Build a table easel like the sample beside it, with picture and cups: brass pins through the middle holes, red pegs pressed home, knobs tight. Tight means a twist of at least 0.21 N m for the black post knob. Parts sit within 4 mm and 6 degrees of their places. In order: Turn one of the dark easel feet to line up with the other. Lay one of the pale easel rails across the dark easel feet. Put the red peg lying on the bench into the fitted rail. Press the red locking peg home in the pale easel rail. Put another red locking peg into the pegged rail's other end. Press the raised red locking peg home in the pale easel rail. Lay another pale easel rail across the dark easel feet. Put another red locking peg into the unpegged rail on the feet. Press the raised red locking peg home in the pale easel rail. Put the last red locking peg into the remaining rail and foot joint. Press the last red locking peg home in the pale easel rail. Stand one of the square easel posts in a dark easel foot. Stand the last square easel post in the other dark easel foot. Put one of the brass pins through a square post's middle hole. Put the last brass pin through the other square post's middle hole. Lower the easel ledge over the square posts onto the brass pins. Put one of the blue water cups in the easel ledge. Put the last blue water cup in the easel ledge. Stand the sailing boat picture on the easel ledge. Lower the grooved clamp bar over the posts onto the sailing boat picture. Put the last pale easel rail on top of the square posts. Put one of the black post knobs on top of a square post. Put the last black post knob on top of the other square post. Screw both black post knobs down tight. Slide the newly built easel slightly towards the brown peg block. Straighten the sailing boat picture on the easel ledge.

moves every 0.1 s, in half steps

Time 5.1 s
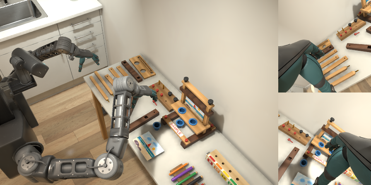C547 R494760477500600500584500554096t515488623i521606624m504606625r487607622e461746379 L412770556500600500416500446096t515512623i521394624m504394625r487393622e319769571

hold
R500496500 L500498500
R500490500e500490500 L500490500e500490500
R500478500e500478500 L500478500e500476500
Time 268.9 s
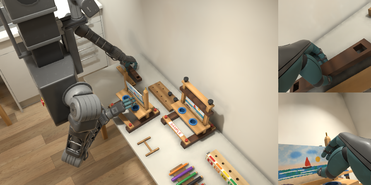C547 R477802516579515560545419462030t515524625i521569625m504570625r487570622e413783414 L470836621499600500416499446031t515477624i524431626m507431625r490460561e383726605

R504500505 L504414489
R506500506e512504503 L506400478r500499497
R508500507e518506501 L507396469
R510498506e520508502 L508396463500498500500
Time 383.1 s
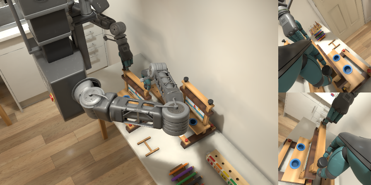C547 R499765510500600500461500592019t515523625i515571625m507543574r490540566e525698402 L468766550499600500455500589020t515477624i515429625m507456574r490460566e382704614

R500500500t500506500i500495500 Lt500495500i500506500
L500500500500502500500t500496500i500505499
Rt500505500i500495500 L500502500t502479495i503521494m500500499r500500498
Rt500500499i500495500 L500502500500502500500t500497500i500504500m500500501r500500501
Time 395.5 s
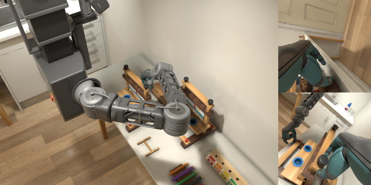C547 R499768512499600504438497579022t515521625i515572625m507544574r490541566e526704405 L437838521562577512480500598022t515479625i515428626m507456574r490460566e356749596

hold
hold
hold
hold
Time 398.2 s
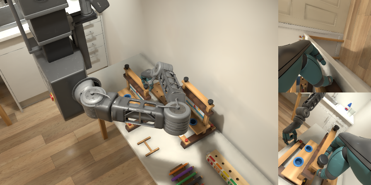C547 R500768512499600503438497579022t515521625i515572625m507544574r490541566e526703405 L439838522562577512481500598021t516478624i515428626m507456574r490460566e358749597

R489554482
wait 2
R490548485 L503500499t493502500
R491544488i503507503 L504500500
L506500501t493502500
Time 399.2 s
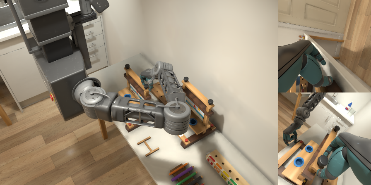C547 R499768512499600503438497578024t515521625i516576626m507544574r490541566e526703406 L440838521562578512481500598022t516479624i515428626m507456574r490460566e359749597

R494544487i501503501
R494542487i501502501 L503500499
R494538490i501501501 L501500498
R495532493 L496500495
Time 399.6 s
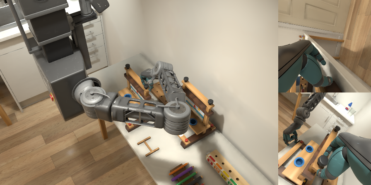C547 R499768512499600502438498578024t515521625i515576626m507544574r490541566e526703406 L440838521562577512481500598022t514479625i515428626m507456574r490460566e359750597

R496526495i501500501 L491500495
R497518498i501499500 L490500494
R496512500i501499500 L490500494
R497506501i501498500 Lt502500500
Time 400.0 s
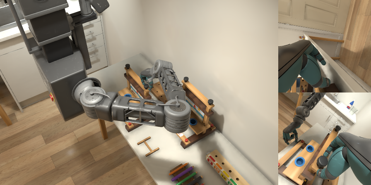C547 R499768512500600499438500578024t515521625i516574626m507544574r490541566e527702408 L438838520563577512481500598023t508480624i515428626m507456574r490460566e358750596

R500498500 Lt505499500
R500494500i500498500 Lt506499500
R499492502 Lt504499500
Ri499499499
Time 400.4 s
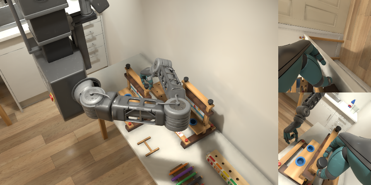C547 R499766512501600498438502578023t515521625i516573626m507544574r490541566e527701409 L438838520563577512481500598022t514479625i515428626m507456574r490460566e358750596

L500502500
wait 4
Rt500497500i500504500 Lt500502500i500498500
hold
Rt500497500
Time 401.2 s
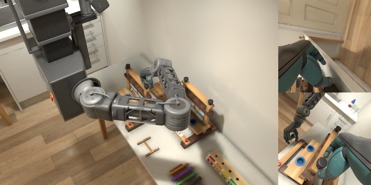C547 R499766512501600497438503578026t515519625i515575625m507544574r490541566e527701409 L438838520563577512481500598024t515480625i515426626m507456574r490460566e358750596

hold
R500498500 L495500497
R501496498 L489498491
R501490498 L482488487496494500500
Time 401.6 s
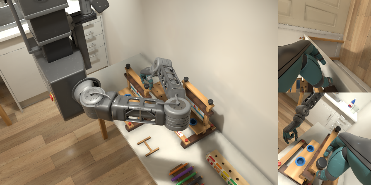C547 R499766512501600497438503578028t515517625i515576625m507544574r490541566e527701409 L437837519563577512481500598025t515481625i515426626m507456574r490460566e357750596

R501482498 L480476486490484501500
R501474498 L483468490486476501500
R501466498e498482496 L494464494482470499500
R502456497e496474495 L499462497479468500500
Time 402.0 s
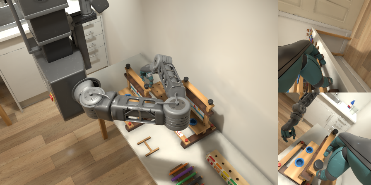C547 R499759512501600497437502578028t515517625i515576625m507544574r490541566e526699408 L434830517560579514463511592025t515481625i515426626m507456574r490460566e346749591

R501448498 L500464500481470501500
R500442500 L502464501481470501500e464494479
R500440500 L502464501481468501500e466492478
R500442500 L503464499479468500500
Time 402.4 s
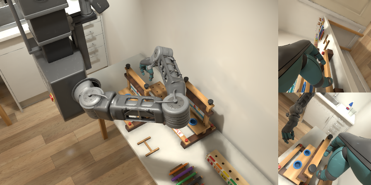C547 R499747511501600497438503578028t515517625i515576625m507544574r490541566e526694407 L434823517556582516444523579025t515481625i515426626m507456574r490460566e338748587

R500448500 L503464499479470500500
R500454500 L501464498482470499500
R500464500 L503466499482472499500
R500474500 L502472497486478501500
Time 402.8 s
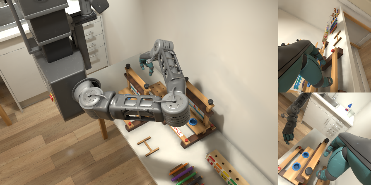C547 R499738511501600497438503578028t515517625i515576625m507544574r490541566e525691407 L434815517552584515429533562025t515481625i515426626m507456574r490460566e332747582

R499484502 L501482498491486499500
R500490500 L500490500496492500500
L500496500498496499500
hold
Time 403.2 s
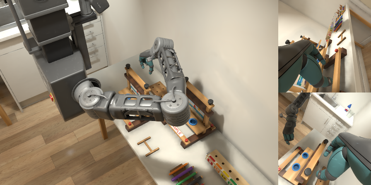C547 R499736511501600497438503578028t515517625i515576625m507544574r490541566e525690407 L434813517552584516426535557025t515481625i515426626m507456574r490460566e330746581

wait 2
Lt500501500i500498500m499500501
Lt500507501i501491501m499499509r500501505
Lt500518501i502482501m498486535r499499525
Lt501526499i503478499m498463546r498473550
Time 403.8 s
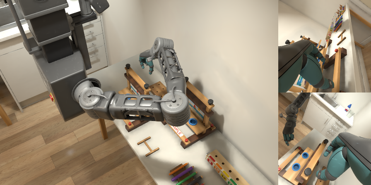C547 R499736511501600497437503578028t515517625i515576625m507544574r490541566e525690407 L434813517552584516426535557047t514493626i516411627m505451600r490461584e330746581

Lt501523497i503479497m498443537r498445549
Li504487497m500458515r498438526
Li503494499m500476502r500464505
Lm500489499r500483498
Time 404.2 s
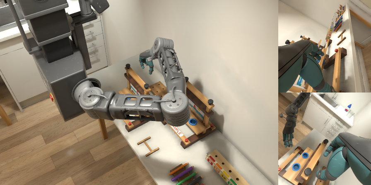C547 R499736511501600497437503578028t515517625i515576625m507544574r490541566e525690407 L434813517552584516426535557096t515511623i521394624m504399625r488399623e330746580

Lt500501500m500493500
L500500500497500501500t500486502i500513502m500510500r500506499
L500498504492498502500t500482502i500512501m500512500r500510499
L498494511486498504500i500512500m500511500r500510499
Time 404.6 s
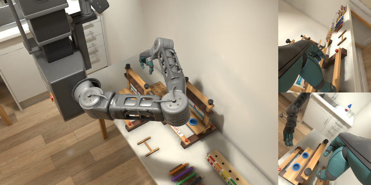C547 R499736511501600497437503578028t515517625i515576625m507544574r490541566e525690407 L434813517551585513425536555077t515498625i521406626m504406625r488404622e330746581

L498490520475498506500t500489500i500509500m500512500r500511500
L497490526469496510500t500488500i500511500m500512500r500513500
L496490530466494510500t500488500i500511500m500512500r500512500
L497488529464494509500t500490500i500510500m500512500r500512500
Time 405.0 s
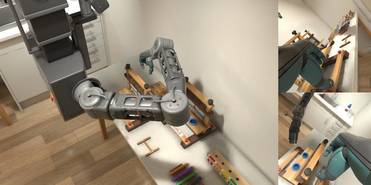C547 R499736511501600497437503578028t515517625i515576625m507544574r490541566e525690407 L433811522545589495421542544049t515484625i521420626m504420625r488419621e331739586

L498488531463496508500t500500499i500501500m500501500r500506500
L501488531463496508500t501484497i500509499m500505499r500506500
L502490529467496509500t499500500i500502500m500501500
L500492528472494509500t501482496i500513498m500508498
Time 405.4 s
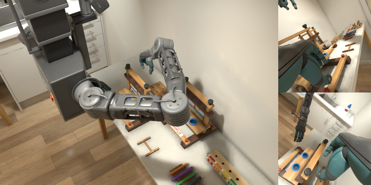C547 R499736511501600497437502578028t515517625i515576625m507544574r490541566e525690407 L433808527540588473417547530035t515476624i521426625m504425625r488426622e325734583

L497494533473494510500t499505501i500501500m500502500
L497490540469494510500i500499500
L503486546465494508500m500498501
L506484545464492509500
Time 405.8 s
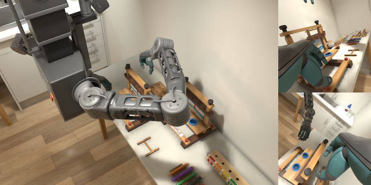C547 R499736511501600497438503578028t515517625i515576625m507544574r490541566e525690407 L433806535535582455413546516037t515479624i521427625m504427625r488426622e317737570

L507484548464492509500
L507484552465492508500
L510482554464492507500
L512480558464492507500
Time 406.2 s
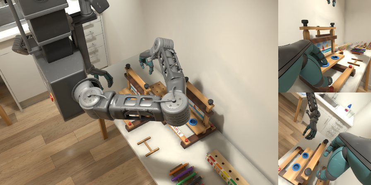C547 R499736511501600497438503578028t515517625i515576625m507544574r490541566e525690407 L435802545534570437409542499038t515479624i521427625m504427625r488426622e318739571

L515482562465492508500e515516511
L517484558464490509500
R500500500 L523488553464488509500
L527490548465488508500
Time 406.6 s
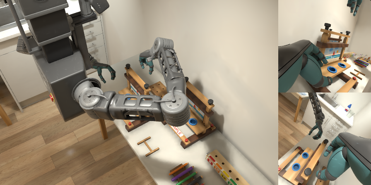C547 R499736511501600497437503578028t515517625i515576625m507544574r490541566e525690407 L439798556535554423408534482038t515479624i521427625m504427625r488426622e321742574

L533496542467488509500
L537502536467486509500
L544508528468482511500
L550512518470480512500
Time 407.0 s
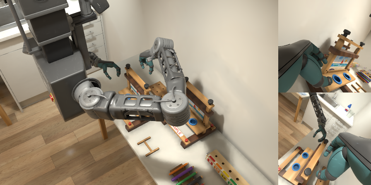C547 R499736511501600497437503578028t515517625i515576625m507544574r490541566e525690407 L447798563540537416409520465038t515479624i521427625m504427625r488426622e327747577

L555516509472480512500
L560520505472478512500e532542493
L560522496472480512500
L559518486476482509500
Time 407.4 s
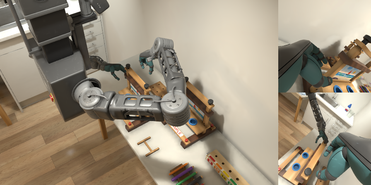C547 R499736511501600497437503578028t515517625i515576625m507544574r490541566e525690407 L460802563550524417414504449038t515479624i521427625m504427625r488426622e334755577

L547512483484488507500
L527506481494494503500
L510502487
hold
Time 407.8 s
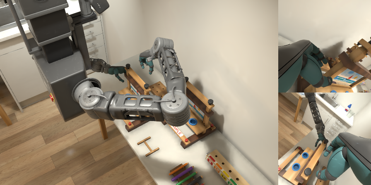C547 R499736511501600497437503578028t515517625i515576625m507544574r490541566e525690407 L466803560553521418416500446038t515479624i521427625m504427625r488426622e338759576

L501500498
hold
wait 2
L504500493
L509500484
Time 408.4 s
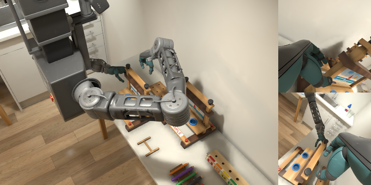C547 R499736511501600497437503578028t515517625i515576625m507544574r490541566e525690407 L466803560553521418416500446038t515479624i521427625m504427625r488426622e339759576

L517498475
L522498466
L525498461
L525500461
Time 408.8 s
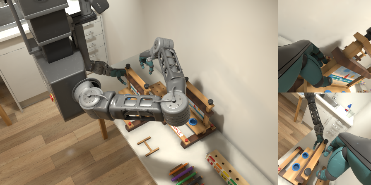C547 R499736511501600497437503578028t515517625i515576625m507544574r490541566e525690407 L470802553553521418416500446038t515479624i521427625m504427625r488426622e341762576

L524500463
L522500466
L517500475
L510500483
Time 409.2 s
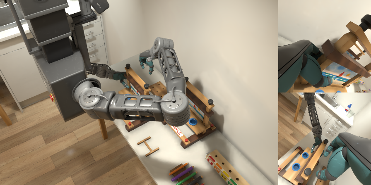C547 R499736511501600497437503578028t515517625i515576625m507544574r490541566e525690407 L475802546553521418416500446038t515479624i521427625m504427625r488426622e345764575

hold
L501500498
hold
hold
Lt500494500i500504500m500505500r500505500
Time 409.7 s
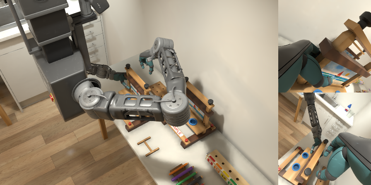C547 R499736511501600497437503578028t515517625i515576625m507544574r490541566e525690407 L475802545553521418416500446037t515479624i521427625m504427625r488427622e345764575

hold
Lt500494500i500504500m500505500r500505500
Lt500495500i500504500m500505500r500505500
Lt500496500i500504500m500505500r500505500
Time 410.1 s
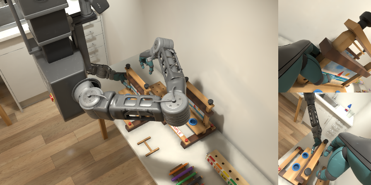C547 R499736511501600497437503578028t515517625i515576625m507544574r490541566e525690407 L475802545553521418416500446023t515472624i521433625m504434625r488434622e345764575

Lt500496500i500504500m500505500r500505500
Lt500496500i500504500m500505500r500505500
Lt500496500i500504500m500505500r500505500
Lt500496500i500504500m500505500r500505500
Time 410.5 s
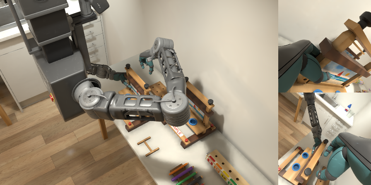C547 R499736511501600497437503578028t515517625i515576625m507544574r490541566e525690407 L475802545553521418416500446013t515467624i521438625m504440625r488440622e345764575

Lt500496500i500504500m500505500r500505500
Lt500495500i500504500m500505500r500505500
Lt500495500i500505500m500505500r500505500
Lt500495500i500505500m500505500r500505500
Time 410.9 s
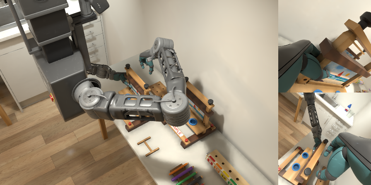C547 R499736511501600497437503578028t515517625i515576625m507544574r490541566e525690407 L475802545553521418416500446003t515462625i521443625m504446626r488446622e345764575

Lt500500499i500505500m500501500r500501500
Lt500500499i500505500m500500499r500500499
Lt500494498i500501499m500503498r500502499
Lt501489497i500502498m500504498r500502499
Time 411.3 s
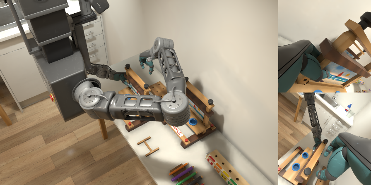C547 R499736511501600497437503578028t515517625i515576625m507544574r490541566e525690407 L475802545553521418416500446001t515462624i521446625m504446625r487446622e345764575

Lt501485496i500504497m500505498
Li500506498r500502499
Lm501506498
L501500498t501488496
Lr501503499
L502500497
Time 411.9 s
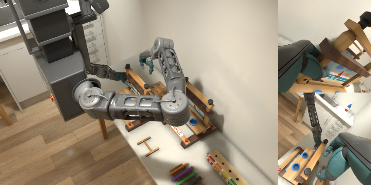C547 R499736511501600497437503578028t515517625i515576625m507544574r490541566e525690407 L476802545553521418416500446000t515461625i521446625m504446626r488446622e345765575

L502500497499502502500
hold
hold
hold
hold
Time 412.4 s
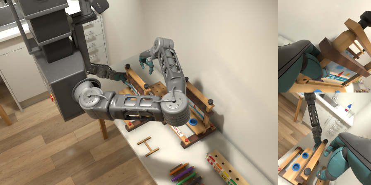C547 R499736511501600497437503578028t515517625i515576625m507544574r490541566e525690407 L476802545552521417416499446000t515461625i521446625m504446626r488446622e346764576

hold
L499500497
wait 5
L499500497
hold
L499500497
L499500497
hold
L499500497
hold
hold
hold
hold
L502500501
hold
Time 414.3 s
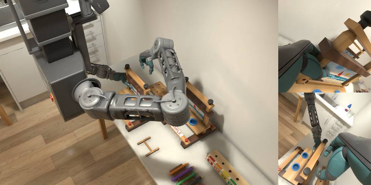C547 R499736511501600497437503578028t515517625i515576625m507544574r490541566e525690407 L476802544552521417415499447000t515461625i521446625m504446626r488446622e346764576

L502500501t502488496
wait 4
Lt501494498i499503499m500503499r500501499
Lt500499500i500501500m500501500r500500501
Lt500502500i500498500m500498500r500498500
Lt500504500i500496500m500496500r500496500
Lt500510499i500489499m500488499r500490499
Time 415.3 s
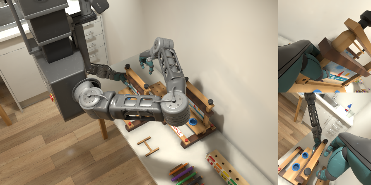C547 R499736511501600497437503578028t515517625i515576625m507544574r490541566e525690407 L476802545552521417415499447006t515464625i521443625m504443626r488443622e346764576

Lt500518499i500482500m500483499r500486499
Lt500514499m500485499
Lt500508500m500492500r500490500
Li500498500
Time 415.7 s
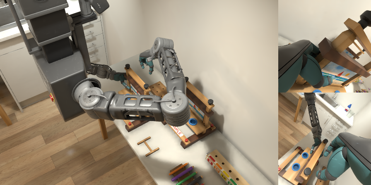C547 R499736511501600497437503578028t515517625i515576625m507544574r490541566e525690407 L476802545552521417416499447038t515480624i521427625m504427625r488428621e346764576

hold
L498500503e498502492
L493500512
L484500523
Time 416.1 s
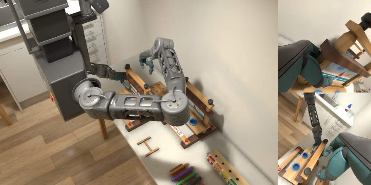C547 R499736511501600497437503578028t515517625i515576625m507544574r490541566e525690407 L475802546552521417416499447039t515480624i521427625m504426625r488426621e345764575

L475500539
L468502546
L467500548
L467500548
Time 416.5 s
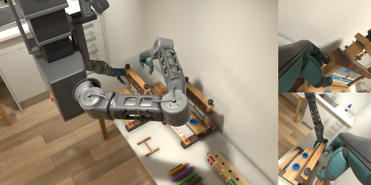C547 R499736511501600497437503578028t515517625i515576625m507544574r490541566e525690407 L468802556552521417415499447039t515480624i521427625m504426625r488426621e341760576

L468500551
L462500557
L457500565e478480501
L454502571e480482502
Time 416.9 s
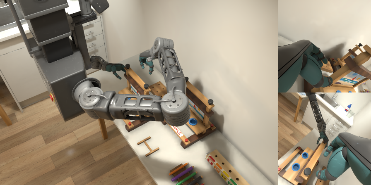C547 R499736511501600497437502578028t515517625i515576625m507544574r490541566e525690407 L460802569552521417416499446039t515480624i521427625m504426625r488426621e336756577

L455500569e483480506
L463500559
L474500540
L486500520
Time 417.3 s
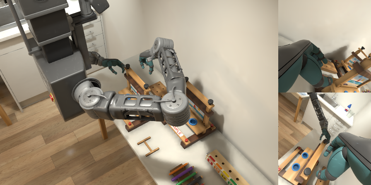C547 R499736511501600497438503578028t515517625i515576625m507544574r490541566e525690407 L453802579552521417416499446039t515480624i521427625m504426625r488426621e334752579

L495500509
hold
hold
hold
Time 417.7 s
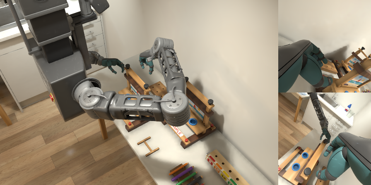C547 R499736511501600497437503578028t515517625i515576625m507544574r490541566e525690407 L453802580552521417415499447039t515480624i521427625m504426625r488426621e334752579

hold
hold
hold
hold
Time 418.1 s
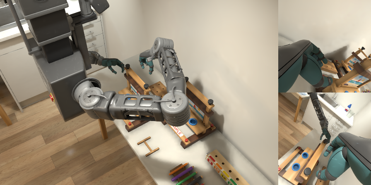C547 R499736511501600497437503578028t515517625i515576625m507544574r490541566e525690407 L453802580552521417415499447039t515480624i521427625m504426625r488426621e334752579

hold
hold
hold
hold
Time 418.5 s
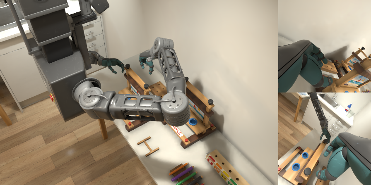C547 R499736511501600497437503578028t515517625i515576625m507544574r490541566e525690407 L453802580552521417415499447039t515480624i521427625m504426625r488426621e334752579

done
